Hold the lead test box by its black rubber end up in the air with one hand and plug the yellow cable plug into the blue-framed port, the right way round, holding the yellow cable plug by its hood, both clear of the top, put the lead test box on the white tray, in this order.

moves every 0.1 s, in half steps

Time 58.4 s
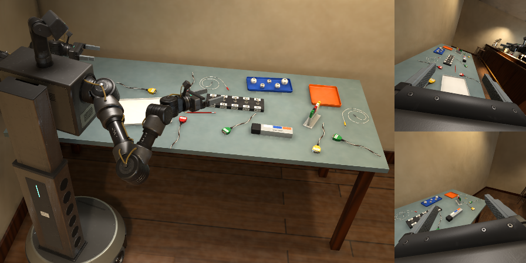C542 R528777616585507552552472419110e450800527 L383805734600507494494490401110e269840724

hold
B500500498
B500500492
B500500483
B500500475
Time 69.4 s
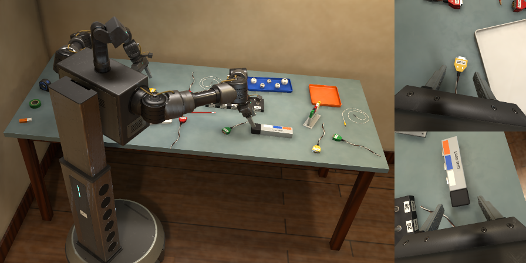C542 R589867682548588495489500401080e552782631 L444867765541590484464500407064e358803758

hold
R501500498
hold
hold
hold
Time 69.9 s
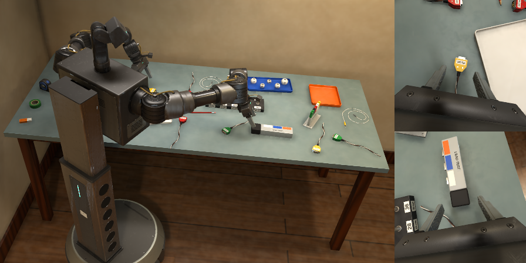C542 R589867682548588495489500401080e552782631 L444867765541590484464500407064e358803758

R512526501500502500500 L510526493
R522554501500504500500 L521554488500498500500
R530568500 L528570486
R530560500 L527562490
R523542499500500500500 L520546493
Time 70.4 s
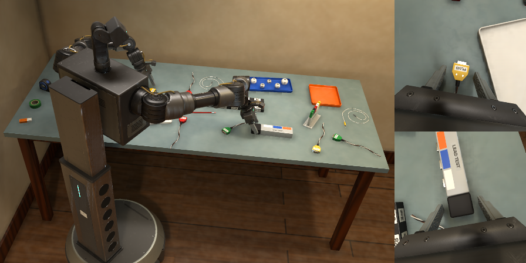C542 R594879682547588494487500401080e550789634 L449880762541590484465500406064e362809756

R514526498500500500460 L512530494500498500460
R507514498500500500460 L507516498500498500460
R503508500500500500460 L504506498500500500460
R500504500500500500460 L503502500501500498460
R500500500500500500460 L501500498501500498490
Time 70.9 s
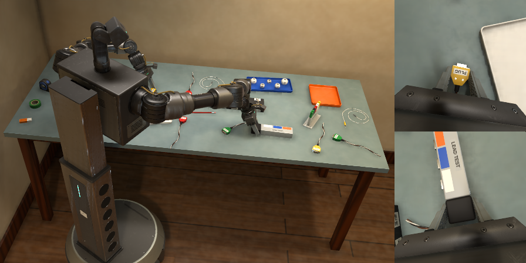C542 R596882682547588493487500401054e548792635 L451883762542590485466500406039e364812755

R500500500500500500490 L500500500500500500490
R500500500500500500490 L500500500500500500490
R500500500500500500490
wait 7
L499502502
hold
hold
hold
R493472502 L500486500
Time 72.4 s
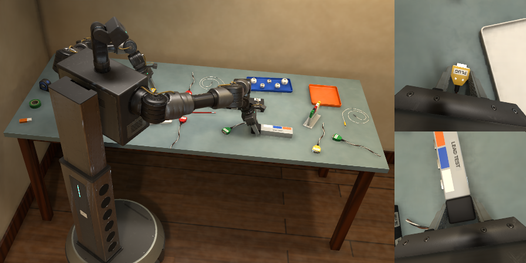C542 R596882682547588493487499401054e548792635 L451883762542589485466500406039e364812755

R482444507500498500500 L501468498
R462422514501486498500 L504448495500498500500
R440420521500472497500 L505440489500494500500
R425426527501454498500 L512434484500488500500
R419438532500442500500 L517432480500484500500
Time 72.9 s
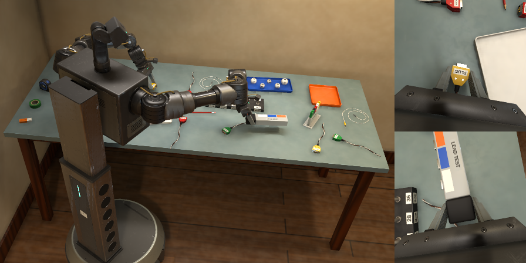C542 R585867686548588502504500400054e553781629 L452871760542590487470500405039e364807756

R412450535500436500500e514458471 L525434473498482499500e512464511
R407456539500434500500 L529438467500480500500e519458511
R403462538500434500500 L534444463500480500500e526452512
R403466538500434500500 L537450460500480500500e533454509
R401468537501436498500 L541454458497480500500e540456507
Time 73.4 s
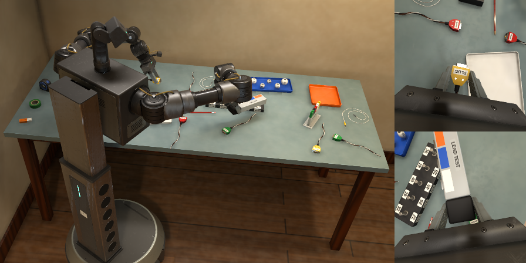C542 R563857694539588526556499417054e555773623 L459857753544589494486500401039e369797759

R400470538501434498500 L543458455499480502500e549456504
R396474537501434498500 L546462454500480500500e557454500
R396476537502434501500 L548468456500480500500e562456496
R394476536502434501500 L552472456500482500500e569460491
R394480534502434501500 L554478460500482500500e571456488
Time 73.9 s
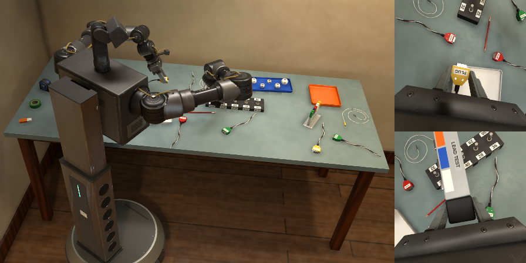C542 R538851703519588543592499460054e555770624 L471848742544590501503500400039e383787759

R394480534503434500500 L554480467500482500500e569464484
R392484532503434500500 L549486474500484500500e563476482
R396484530503442500500 L544490480500488500500
R402488525502452501500 L538494488
R420488521502470501500 L534494495
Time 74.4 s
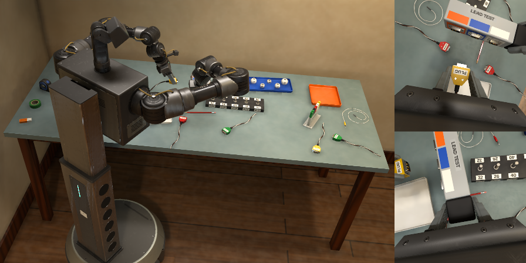C542 R513848710496588547600499510054e552769631 L483845736544590506514500401039e397781755

R439492515 L525498496
R465496507 L514498498
hold
hold
L500500500500498500500
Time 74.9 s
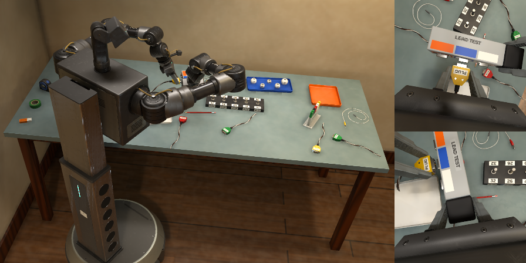C542 R505847712493588546599500515054e549769636 L486845736544590506514500401039e400781754

hold
R500498500503500500500
hold
hold
hold
L502498497501502498500
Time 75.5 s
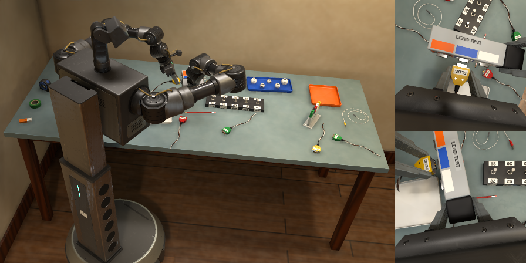C542 R505847712493588547599499515054e549769636 L486845736544590507515500401039e400781753

L505498496
L507500498
L507500500
R497496500502498501500 L509500502
R494496501502494501500 L512498501
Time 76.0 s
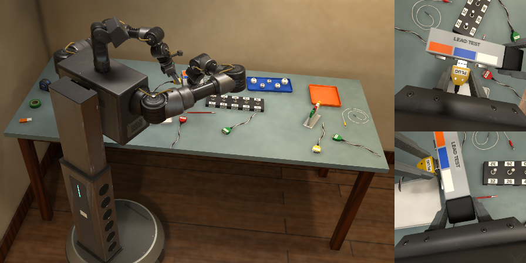C542 R505847712493588547599499515054e549769636 L488845735544589506514500401039e401781753

R490498503502486501500 L513498502501500498500
R485498504502478501500 L516498502501500496500
R481498506502470504500 L520498500
R478496506501466506500 L525496496500498493500
R478496506502470504490 L524496491500486493500
